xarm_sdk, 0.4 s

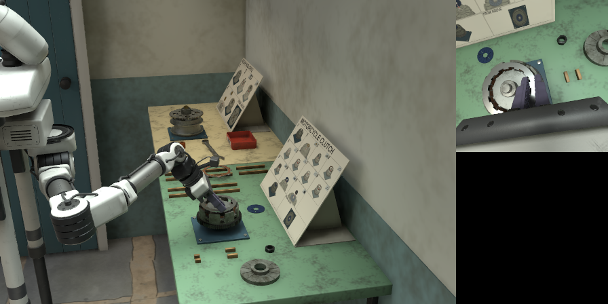R 712 -98 104, 62 -1 -78, -1 -100 1, 11. Base. Camera 483 -1480 848, 17 91 -38, 98 -18 -1
arm.set_servo_cartesian([711.9, -98.0, 104.3, 179.3, -38.5, -0.3])
arm.set_gripper_position(85)
base.move(0.0, 0.0, 0.0)

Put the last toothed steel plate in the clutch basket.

arm.set_servo_cartesian([712.0, -97.6, 100.4, 177.4, -38.0, 0.5])
arm.set_gripper_position(3)
base.move(0.2, 0.2, 0.0)
